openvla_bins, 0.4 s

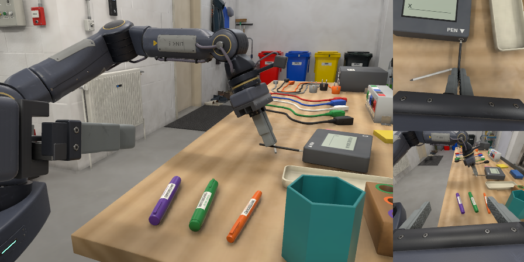R -119 4 284, 36 0 93, 93 1 -36, 110. L 159 19 670, 40 92 3, -51 25 -82, 4. Camera 248, -1 -96 -29

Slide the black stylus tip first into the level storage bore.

128 128 128 128 128 128 255 144 130 119 128 128 128 0
